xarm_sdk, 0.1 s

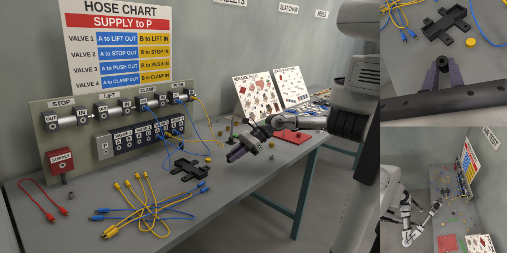R 572 122 50, 23 76 -60, 96 -30 -1, 19. Base. Camera -50 710 504, 79 -50 -36, -53 -85 2
arm.set_servo_cartesian([572.3, 121.9, 49.6, -179.1, -52.9, 72.2])
arm.set_gripper_position(150)
base.move(0.0, 0.0, 0.0)

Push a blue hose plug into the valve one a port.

arm.set_servo_cartesian([570.6, 119.8, 34.9, -179.0, -56.9, 72.0])
arm.set_gripper_position(0)
